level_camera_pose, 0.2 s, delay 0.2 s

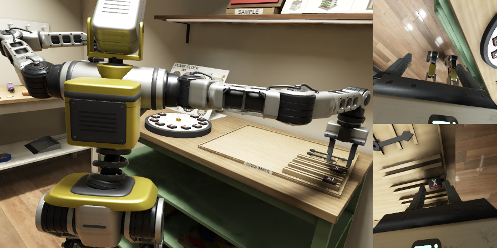R 523 324 792, 0 100 0, 78 0 -62, 47. L -359 217 1107, 0 100 0, 100 0 0, 110. Base. Camera 388, 2 29 96, 100 -8 0
R631581448500600500578500438047 L410554527500600500600500500110 B500500500

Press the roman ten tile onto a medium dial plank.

R631586448500600500578500438047
